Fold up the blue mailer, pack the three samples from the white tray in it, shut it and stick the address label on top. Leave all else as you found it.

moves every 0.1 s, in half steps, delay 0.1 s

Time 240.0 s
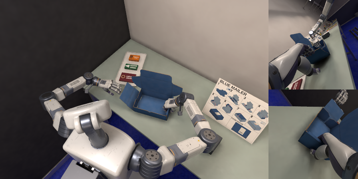C554 R525835433503600500405503532003t517544622i521562625m504562623r488562621l473563609e562767352 L428815465558579480425562525062t515492624i522415626m504415626r487414622l472412609e337766424

hold
hold
hold
hold
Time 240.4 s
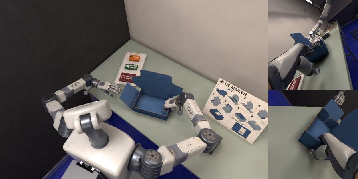C554 R525835433503600500405503532003t517544622i521562625m504562623r488562621l473563609e561767352 L427816466559579480425562525062t515492624i522415626m504415626r487414622l472412609e337766423

hold
L498500501
hold
L500500500
hold
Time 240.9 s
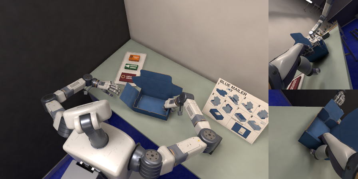C554 R525835433503600500405503532003t517544622i521562625m504562623r488562621l473563609e561767352 L427815465558579480425562525062t515492624i522415626m504415626r487414622l472412609e337766423

hold
L502504503
L519518514498506497500e532532508
L536530522498510494500e560560516
L548518514498508497500e554552513
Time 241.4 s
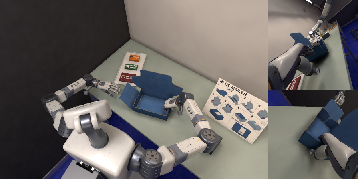C554 R525835433503600500405503532003t517544622i521562625m504562623r488562621l473563609e561767352 L429817467559578479427563527062t515492624i522415626m504415626r487414622l472412609e343772425

L549492502499504503500
Rt502530482i499480492r500498500 L550472489503500508500
L551466483504500509500
L556464480506500513500
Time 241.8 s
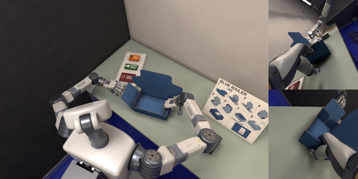C554 R525835433503600500405503532003t517544621i520562625m504562623r488562621l473563609e561767352 L439816466557579477426561529062t515492624i522415626m504415626r487414622l472412609e347774427

L560466478507500515500
L566474476507500515500
L569486474505500516500
L571494473505500516500m500499500e531490525
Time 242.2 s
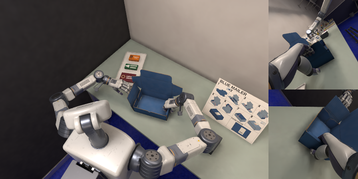C554 R525835433503600500405503532003t516544621i519562625m504562623r488562621l473563609e561767352 L451810462548585481421552532062t515492624i522415626m504415626r487414622l472412609e350771430

L569502474505500516500e534488526
L566514476507500515500
L562526479506500517500m500499499
L550538482509500525500i499498500
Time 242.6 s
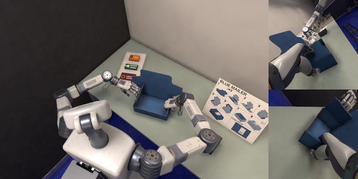C554 R525835433503600500405503532003t516544621i519562625m504562623r488562621l473563609e561767352 L463811457539591485416542534061t515492624i522417626m504415625r487414622l472412609e357770435

L537542488511500528500i499497500
L520532494509500521500i499496500
Li500496500m500500501
hold
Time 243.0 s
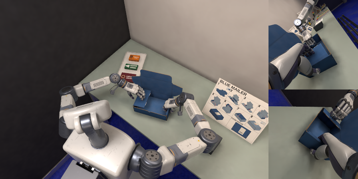C554 R525835433503600500405503532003t516544621i519562625m504562623r488562621l473563609e561767352 L469817454525596490410527536062t515492624i520414626m504415624r487414622l472412609e363769438

Li501500500
Li500501500
L503508501502500506500t500495500i500504500m500505500r500505500l500506500
L506514501505500511500i500504500
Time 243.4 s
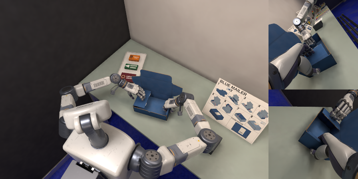C554 R525835433503600500405503532003t516544621i519562625m504562623r488562621l473563609e561767352 L469817455525596490410527536063t515492624i521414626m504414625r487414622l472413609e363769438

L507522500506500517500t500495500i500505500r500505500l500506500
L507526500508500519500t500496500i500505500m500505500r500505500l500506500
L507528500508500519500t500496500i500505500m500505500r500505500l500506500
L507528500508500519500t500496500i500505500m500505500r500505500l500506500
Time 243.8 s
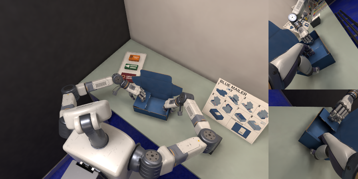C554 R525835433503600500405503532003t516544621i519562625m504562623r488562621l473563609e561767352 L470821454515599494408516536053t515486624i521419626m504418625r487420622l472421609e366768440

L504530499508500519500t500496500i500501500m500499500r500506500l500506500
L503530501506500517500t500496500i500499500r500506499l500506500
L499528503505500516500t500496500r500503500l500505500e520492509
L498526504504500514500t500496500r501500500l501505500
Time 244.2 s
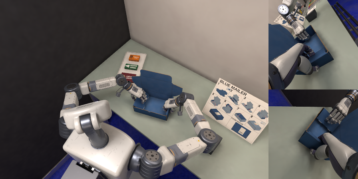C554 R525835433503600500405503532003t516544621i519562625m504562623r488562621l473563609e561767352 L470827454502600499407502537045t515481624i521422626m504420625r487427622l472430609e372766442

L498524504504500509500t500496500l501505500
L497524502502500506500t500496500l500505500
L495520503501500504500t500496500r500501500l500505500
L495516503t500496500l500499500
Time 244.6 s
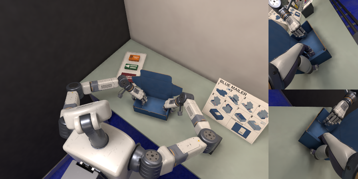C554 R525835433503600500405503532003t516544621i519562625m504562623r488562621l473563609e561767352 L469831454496600502407496537041t515476624i521422626m504419625r488426622l472435609e374766443

L495512503t500496500
Lt500496500
L499504503t500496500
Lt500496500
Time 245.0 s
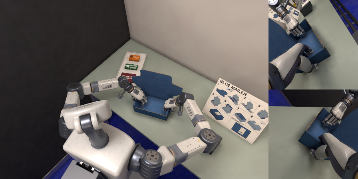C554 R525835433503600500405503532003t516544621i519562625m504562623r488562621l473563609e561767352 L469832455496600502407495537036t515472624i521422626m504419625r488427622l473433609e374767442

Lt500501500i500501500r500499500l500497500
L499502503499500498500t501486496i500509499m500504500r500500499l500491500
L495502503495500489500t503471488i500517497m500509498r500502499
L492502505489498476500t504462481i499521495m500511498r500506499
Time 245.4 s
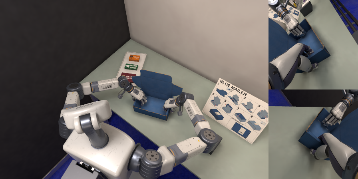C554 R525835433503600500405503532003t516544621i519562625m504562623r488562621l473563609e561767352 L468833455496600501407496537030t516468624i521425625m504421625r488426621l473427609e372767442

L493500504488500470500i499519495
L493500504488500470500t504467483i499521494m500508498r500505499l500502500
L495498503488500470500t504470485i500521494m501508498r500506499
L498500504489500472500t504473487i500519494m501507498r500506499
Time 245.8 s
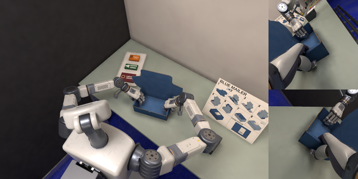C554 R525835433503600500405503532003t516544622i519562625m504562623r488562621l473563609e562767352 L466833456512599495408513537014t515458620i521430625m504429624r488429621l473425609e367771438

L504498502493500478500t504475487i500513496r500503500l500504500
Lt504474486m500503500r500503500l500504500
Lt503472485l500504500
Lr500502500l500504500
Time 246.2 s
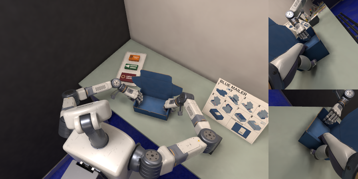C554 R525835433503600500405503532003t516544622i519562625m504562623r488562621l473563609e562767352 L466833456524597491411526537005t516456621i521438623m505436622r488435620l473426609e364775435

Lr500503500
L504496499499498503500r500502500
L506500498505498516500m500502499r500500501e511476517
L509502499510498527500t503473485r500498500l500503500
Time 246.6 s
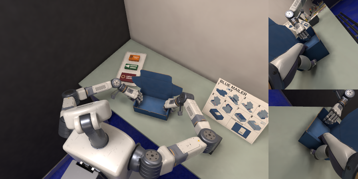C554 R525835433503600500405503532003t516544622i519562625m504562623r488562621l473563609e561767352 L466833456520598492410522537004t516455621i521437624m505436623r487436621l473428609e365773437

L511506498512498533500t503472485i499516494m500505498r501505499l500503500
Rt502530482i500480491m501495498r501497499 L511510495513498535500r501506498
L509516496512498533500l500502500
L508520497509500525500l500502500
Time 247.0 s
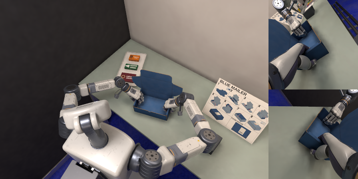C554 R525835433503600500405503532003t516544622i518562624m504562623r488562621l473563609e561767352 L466833456499600501407499537004t516456622i521437623m504436622r488437621l473431609e372767442

L504520499504500514500i499514495
Lt504468481i499515495m500502500r500503500
hold
hold
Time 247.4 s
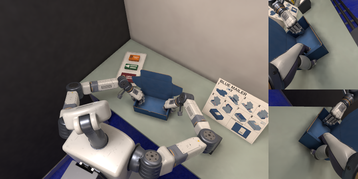C554 R525835433504600500405503532003t515544621i517562624m504562623r488562621l473563609e561767352 L466833456491600504407491537004t516456622i521438623m504437622r488437621l473433609e374766443

R498504504498504504500t501516493i502490497m500497500r500499500 L502512499495500492500t502483492i500508498m500501500r500502499l500501500
R496498505499508506500t500499500i500499500m500499500r500499500 L503504498491500482500t500501500i500501500r500500499l500499500
R496490505499508506500t500498500i499502500m500502500r500502500l500502500 L503496498t500502500i500498500m500498500r500498500l500497500
R495484503t500497500i499505500m500504500r500504500l500505500e506488498 L505486497t500503500i500496500m500496500r500495500l500495500
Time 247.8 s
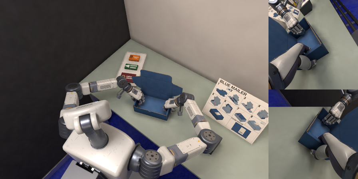C554 R525835433502600500406502535005t515542622i518562624m504563624r488562622l473563609e562767351 L466833456497600501407497537006t516458623i521438624m504437622r488437621l473433609e371767442

R496476501t500486500i500513500m500511500r500511500l500510500 L502462496499500498500t500516501i500487501m500488501r500489501l500490500
R494466499t500479501i501512501m500511501r500511500l500512500 L501436494t499522500i500487501m500489502r500490501l500492500e487468509
R498438497500500500500t500480501i502507501m500507501r499508500l499510500 L497410495t499520500i500493501m500494502
R499412496t500490501i503502501r499504500 L491398497500496500500t499509501i500499501r500497500
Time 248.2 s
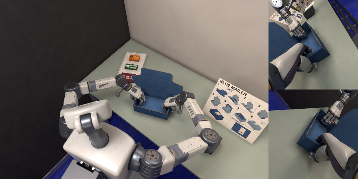C554 R523829434500600500407501537035t515524623i518575625m504574624r488573622l473574609e564763350 L467824455500600500407500537037t515477624i521425624m504425624r488426622l473423609e369762443

R506396491500506500500t500498501 L469412501500484500500m500500501
R511400483500512500500e528450473 L448438508500472500500
R521422474500522500500 L429472512500464500500t500499500i500499500
R531444468500530500500 L423490514500462500500i500499500
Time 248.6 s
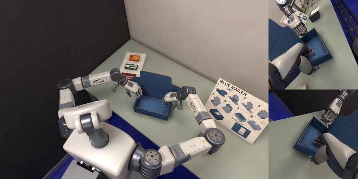C554 R525809432501600500409501542042t515518625i521575626m504575625r487576622l472578609e569754345 L460808456500600500403500525042t515482625i521425625m504425625r488425621l473422609e357755441

R540462462498536501500 L423500514498460501500
R544466464499538503500 L424500516500460500500
R541470464501538502500 L424502516500460500500
R538474466500536500500 L424504516500460500500
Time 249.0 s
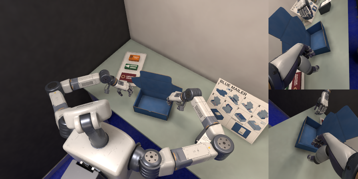C554 R532802425500600500420500560042t515519625i521575626m504575625r487576622l472578609e573750335 L447808458500600500400500501042t515482624i521425625m504425625r488425621l473422609e345752435

R524484478500522500500 L424502516500460500500
L423502517500460500500
L423502517500460500500
L423502517498460501500
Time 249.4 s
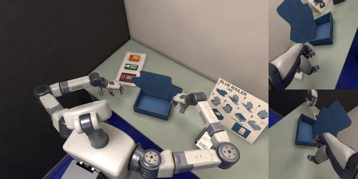C554 R537798421500600501431499572042t515519625i521575626m504575625r487576622l472578609e575748326 L429808462501600500405501470042t515482624i521425625m504425625r488425621l473422609e330746423

R500500500 L426502515500460500500
L426500515500460500500
L424500516501460502500
L424500516501460502500
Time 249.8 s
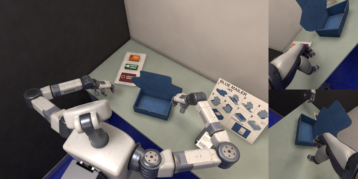C554 R537798421500600500431500572042t515519625i521575626m504575625r487576622l472578609e575748326 L416808465501600500415501447042t515482624i521425625m504425625r488425621l473422609e323742416

L423502517500460500500
L423502517500460500500
L423502514500460500500
L426502515500460500500
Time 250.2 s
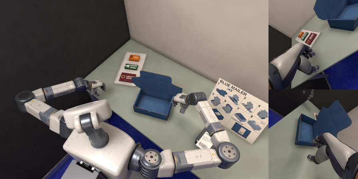C554 R537798421500600500431500572042t515519625i521575626m504575625r487576622l472578609e575748326 L399808468500600501436501424042t515482624i521425625m504425625r488425621l473422609e316734406

L424502516500460500500
L423502517500458500500e485484469
L422500515500458500500
L426500515500460500500
